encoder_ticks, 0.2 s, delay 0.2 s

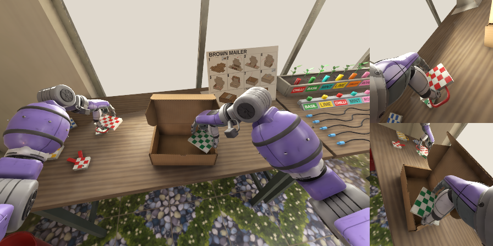R joints 59 29 -33 111 51 -82 -3, 495 -72 124, 0 2 -100, 66 75 1, 53, tips 14 0 125, 15 93 126, 6 45 63, -10 43 56. L joints 64 33 -12 67 47 -70 -22, 633 338 77, 1 0 -100, -95 32 0, 41, tips 16 -10 124, 14 -85 126, 6 -45 63, -10 -43 56. Torso joints 444. Base. Head -1 45. Camera 163 0 531, 71 -1 -71, -1 -100 0
2716,2382,1677,3312,2625,1111,2018,53,14,0,125,15,93,126,6,45,63,-10,43,56,2781,2420,1909,2815,2587,1256,1795,41,16,-10,124,14,-85,126,6,-45,63,-10,-43,56,444,0,0,2048,2041,2559

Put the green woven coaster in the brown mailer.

2759,2314,1632,3203,2585,1142,1991,38,15,12,126,16,81,127,6,45,63,-10,43,56,2781,2420,1909,2817,2588,1255,1795,25,15,-23,123,16,-72,125,6,-45,63,-10,-44,56,444,0,0,2048,2042,2559
